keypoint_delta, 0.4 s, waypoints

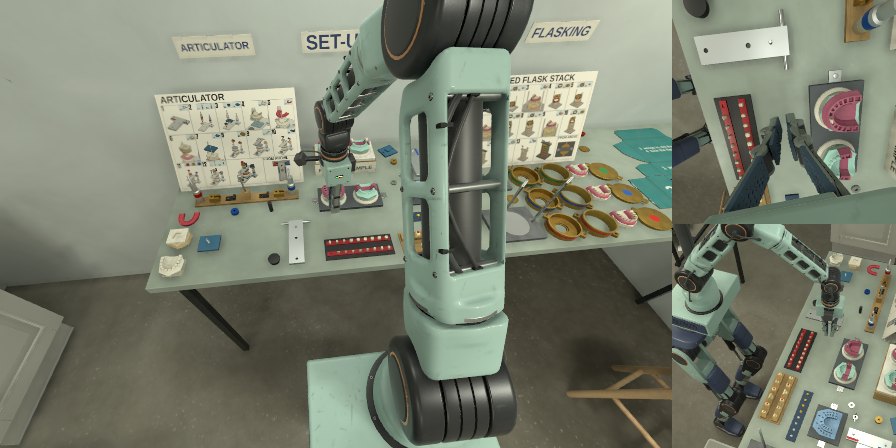R -5 585 526, 0 100 1, -27 -1 96, 10. Base. Camera 674, 0 79 61, 100 0 0

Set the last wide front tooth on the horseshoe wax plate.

R504525401496500498504500500 B500500500
